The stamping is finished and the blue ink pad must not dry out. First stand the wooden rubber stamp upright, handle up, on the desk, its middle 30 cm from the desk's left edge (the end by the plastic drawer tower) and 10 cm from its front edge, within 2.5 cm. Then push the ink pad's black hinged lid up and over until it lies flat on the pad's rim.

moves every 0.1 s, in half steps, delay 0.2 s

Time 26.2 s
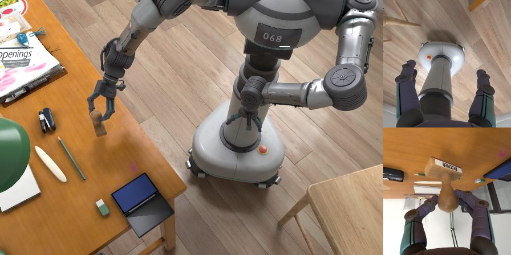C559 R439690375460570441583500444022t500484595i508515596m492519597e489614399 L543722386500600500402500519083t500550596i508451597m492451597e589652369

R498528506
R500510503
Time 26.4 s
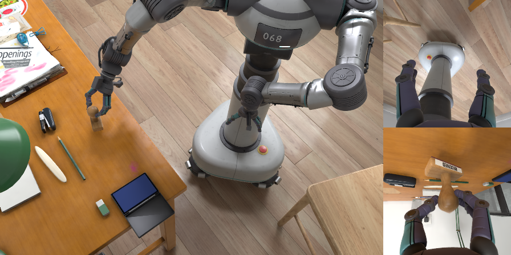C559 R436694379458570442581500441022t500484595i508515596m492519597e485617400 L543722386500600500402500519083t500550596i508451597m492451597e589652369

hold
hold
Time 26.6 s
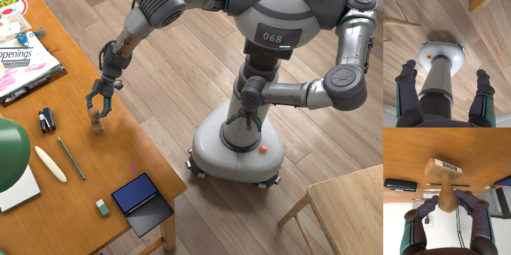C559 R436697380458570442581500441022t500484595i508515596m492519597e484620399 L543722386500600500402500519083t500550596i508451597m492451597e589652369

hold
hold
R501498498
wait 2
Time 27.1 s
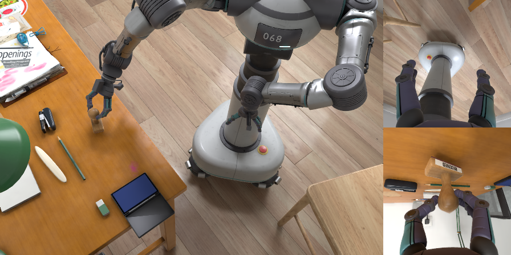C559 R436697380458570442581500441022t500484595i508515596m492519597e484620399 L543722386500600500402500519083t500550596i508451597m492451597e589652369

hold
R500508500
R500518500
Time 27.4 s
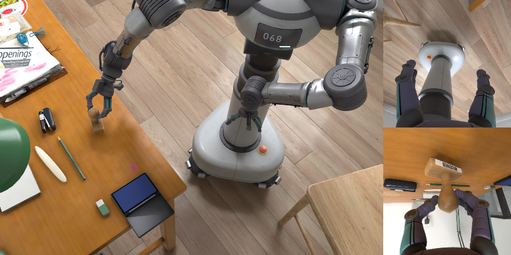C559 R436697380458570442581500441022t500484595i508515596m492519597e484620399 L543722386500600500402500519083t500550596i508451597m492451597e589652369

R500518500
R500514500
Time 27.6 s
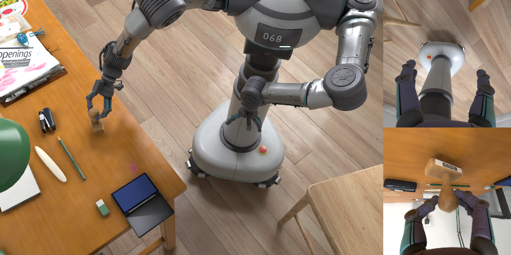C559 R436698380458570443581500441022t500484595i508515596m492519597e484621398 L543722386500600500402500519083t500550596i508451597m492451597e589652369

R500508500
hold
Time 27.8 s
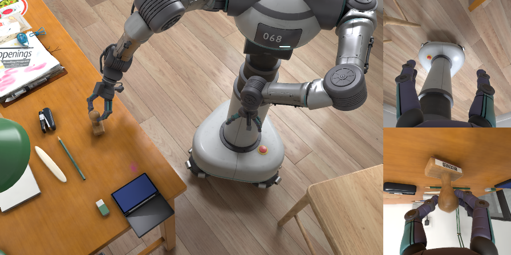C559 R436700380458570442581500441022t500484595i508515596m492519597e483623398 L543722386500600500402500519083t500550596i508451597m492451597e589652369

hold
hold
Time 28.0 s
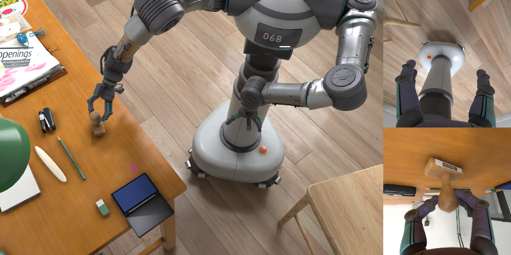C559 R436701379458570442581500441022t500484595i508515596m492519597e483624398 L543722386500600500402500519083t500550596i508451597m492451597e589652369

hold
Rt500507498i500496499m500492498
Rt500501500i500499500m500499500
Rt500499500i500501500m500501500
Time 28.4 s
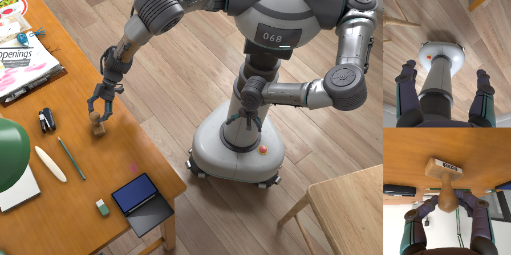C559 R436701380458570442581500441022t500484595i508515596m492518597e483624398 L543722386500600500402500519083t500550596i508451597m492451597e589652369

hold
Ri500501500m500501500
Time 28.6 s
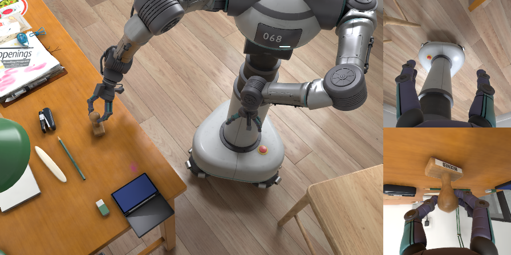C559 R436701380458570442581500441024t500482596i508515596m492519597e483624398 L543722386500600500402500519083t500550596i508451597m492451597e589652369

Rt500499500i500501500m500501500
Rt500495500i500506500m500505500
Rt500492500i500508500m500506500
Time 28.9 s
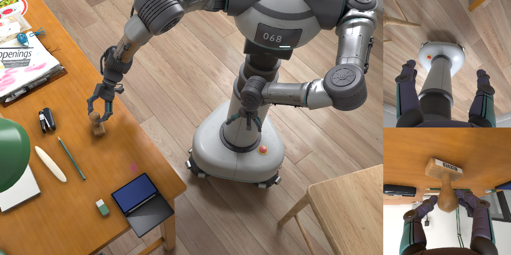C559 R436701380458570442581500441026t500481596i508516596m492520597e483624398 L543722386500600500402500519083t500550596i508451597m492451597e589652369

Rt500494500
Rm500502500
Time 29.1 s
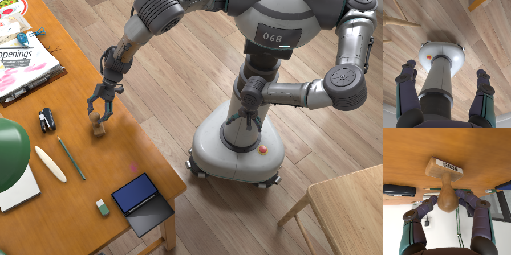C559 R436701380458570442581500441029t500480596i508518596m492521597e483624398 L543722386500600500402500519083t500550596i508451597m492451597e589652369

Ri500502501
hold
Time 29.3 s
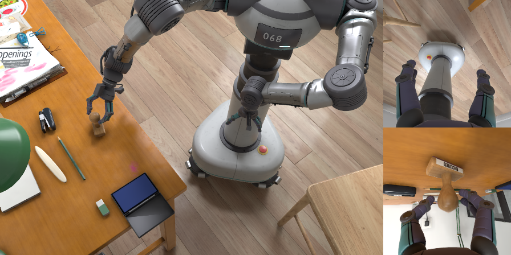C559 R436701380458570442581500441038t500475596i508523596m492525597e483624398 L543722386500600500402500519083t500550596i508451597m492451597e589652369

R502486504
R507466510
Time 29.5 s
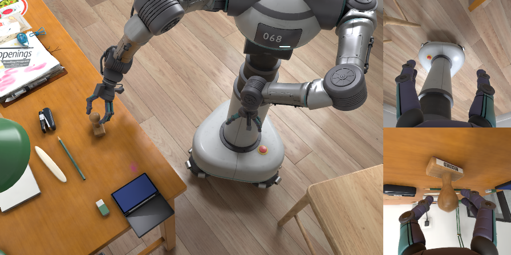C559 R436701380458570442581500441040t500474596i508525597m492526597e483624398 L543722386500600500402500519083t500550596i508451597m492451597e589652369

R517448507497502498500
R527438497488508496500
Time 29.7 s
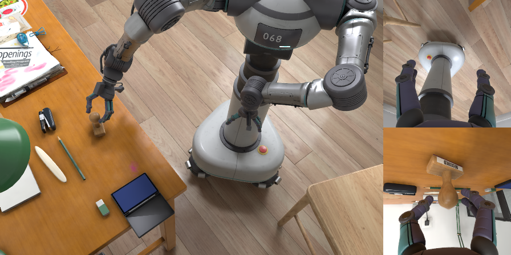C559 R436699380458570443581500441040t500474596i508525597m492526597e483623398 L543722386500600500402500519083t500550596i508451597m492451597e589652369

R533448485479514492500
R539472471473518490500
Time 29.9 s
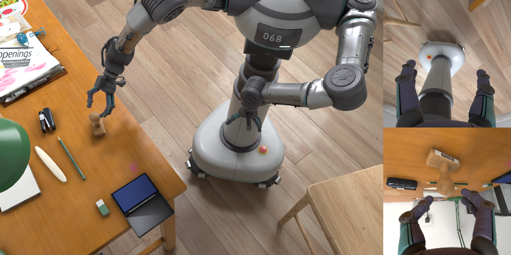C559 R438692381458570442580498440040t500474596i508525597m492526597e485618399 L543722386500600500402500519083t500550596i508451597m492451597e589652369

R539488464471520489500
R538492461470518490500
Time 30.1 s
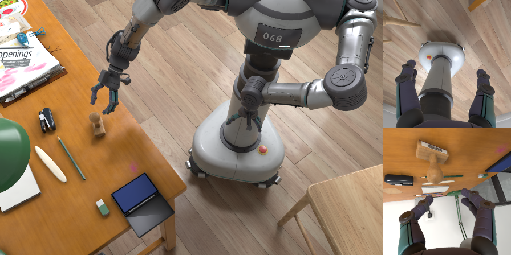C559 R442687378457565438576490436040t500474596i508525597m492526597e489612401 L543722386500600500402500519083t500550596i508451597m492451597e589652369

R538492461470518490500
R538494461471520489500
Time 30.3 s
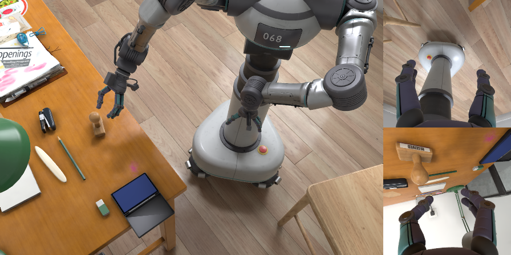C559 R446686374455560434570479432040t500474596i508525597m492526597e491611400 L543722386500600500402500519083t500550596i508451597m492451597e589652369

R538494461471520489500
R537492463470520490500
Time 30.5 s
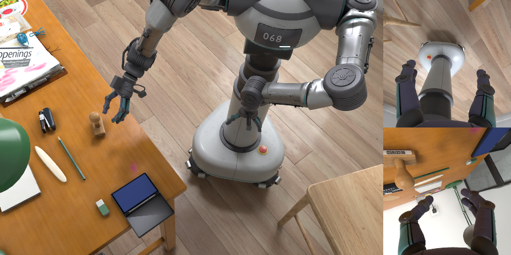C559 R451686370452554431565469430040t500474596i508525597m492526597e494612399 L543722386500600500402500519083t500550596i508451597m492451597e589652369

R537492463470518490500
R538494461471518489500
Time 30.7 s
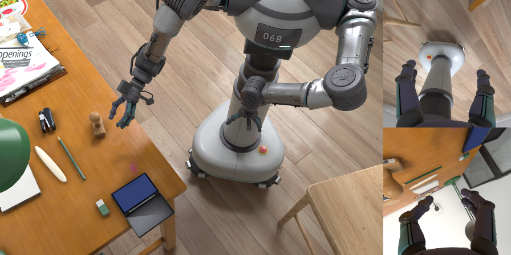C559 R455685365449549429558458430040t500474596i508525597m492526597e497612397 L543722386500600500402500519083t500550596i508451597m492451597e589652369

R538494461471520489500
R538492461470520490500
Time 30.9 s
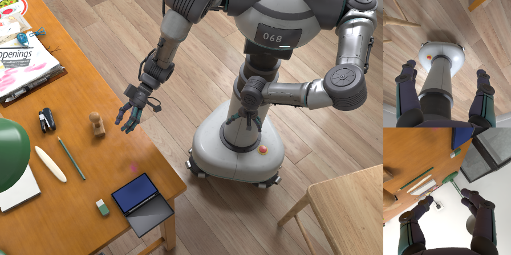C559 R459684361445543428551448431040t500474596i508525597m492526597e500613395 L543722386500600500402500519083t500550596i508451597m492451597e589652369

R538492461470518490500
R538494461471518489500
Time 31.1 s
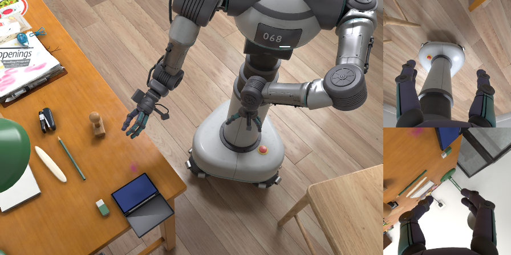C559 R463683357441537428543439434040t500474596i508525597m492526597e503614394 L543722386500600500402500519083t500550596i508451597m492451597e589652369

R538494461471520489500
R538492461471520489500
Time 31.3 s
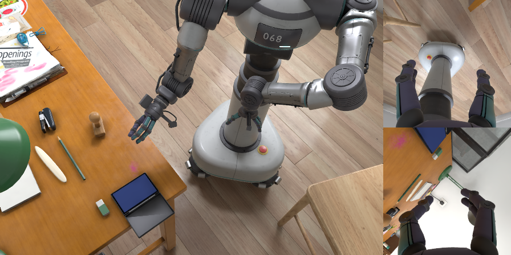C559 R467682353438531428536430438040t500474596i508525597m492526597e506615392 L543722386500600500402500519083t500550596i508451597m492451597e589652369

R538492461470520490500e517516490
R538492461470520490500
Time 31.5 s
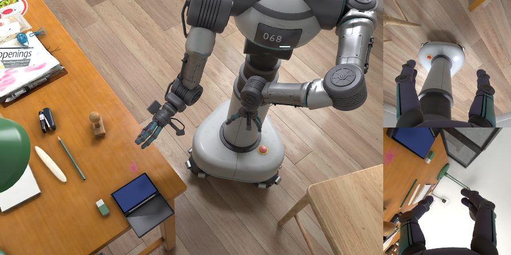C559 R471682348433526430528422444040t500474596i508525597m492526597e509617391 L543722386500600500402500519083t500550596i508451597m492451597e589652369

R538492461471518489500
R538494461471518489500
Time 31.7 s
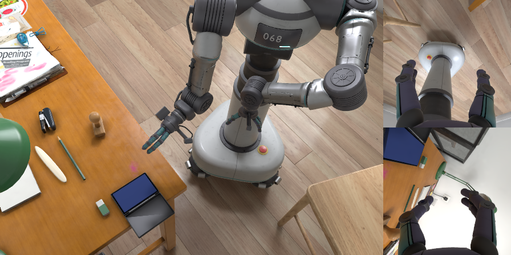C559 R476681344429521433521415452040t500474596i508525597m492526597e511619390 L543722386500600500402500519083t500550596i508451597m492451597e589652369

R538492461470520490500
R538492461470520490500
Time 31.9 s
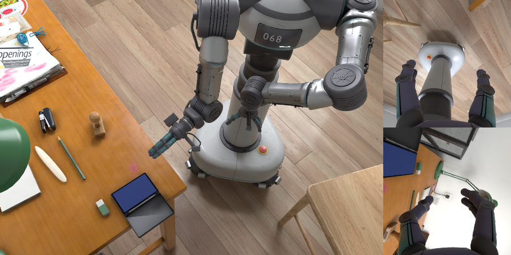C559 R480680340425517436514409460040t500474596i508525597m492526597e513621389 L543722386500600500402500519083t500550596i508451597m492451597e589652369

R538494461471518489500
R538492461471518489500e502540487
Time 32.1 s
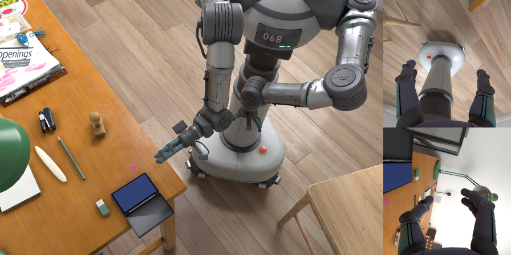C559 R484679335421512440508405470040t500474596i508525597m492526597e515624387 L543722386500600500402500519083t500550596i508451597m492451597e589652369

R537492460472518491500
R533492462472518491500
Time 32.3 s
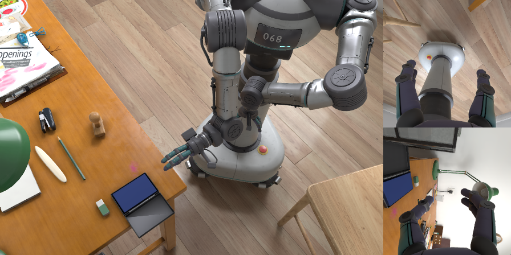C559 R488679331417510444502402480040t500474596i508525597m492526597e518627386 L543722386500600500402500519083t500550596i508451597m492451597e589652369

R531492468476516492500
R526494475480512493500
